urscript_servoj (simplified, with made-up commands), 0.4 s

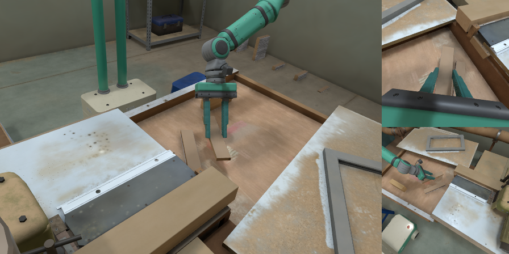R joints -32 90 115 119 -38 -53 -76, 626 -247 104, 50 -33 -80, -55 -83 0, 44. Camera 1058 -858 681, -53 59 -60, 68 72 12
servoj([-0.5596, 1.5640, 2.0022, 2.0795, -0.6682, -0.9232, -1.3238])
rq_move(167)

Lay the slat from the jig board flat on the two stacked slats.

servoj([-0.5333, 1.5279, 2.0019, 2.0995, -0.6306, -0.9759, -1.3559])
rq_move(187)
